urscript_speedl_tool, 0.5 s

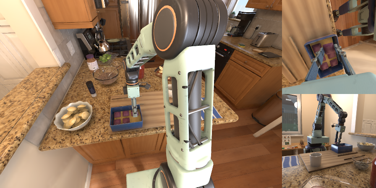R -39 518 401, 3 97 -24, 16 -25 -96, 42. Base. Camera 1552, 0 68 73, 100 0 0

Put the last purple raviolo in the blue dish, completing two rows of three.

speedl(in_tool([-0.001, 0.003, 0.065, 0.00, 0.00, 0.00]), a=5)
rq_move(182)
set_base([0.000, 0.000, 0.000])
